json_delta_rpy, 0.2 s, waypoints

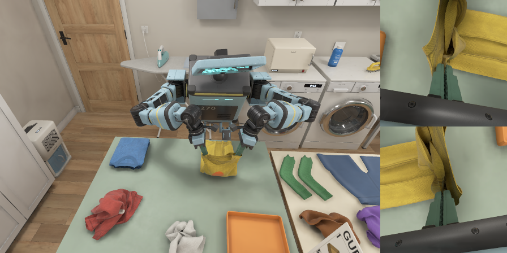R 546 -67 156, 13 31 -94, 99 -1 14, 2. L 541 81 154, 14 -30 -94, -99 0 -15, 2. Base. Camera 1244 -86 869, -78 -5 -62, -6 100 -1

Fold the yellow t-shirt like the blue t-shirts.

{"right": {"position": {"x": 0.5, "y": 1.1, "z": 0.1}, "rotation": {"roll": 0.0, "pitch": 0.0, "yaw": 0.1}, "grip": 0.00}, "left": {"position": {"x": 1.0, "y": -0.3, "z": 0.6}, "rotation": {"roll": 0.0, "pitch": 0.1, "yaw": 0.0}, "grip": 0.01}, "base": {"forward": -27.7, "left": 0.0, "turn_left": 0.0}}
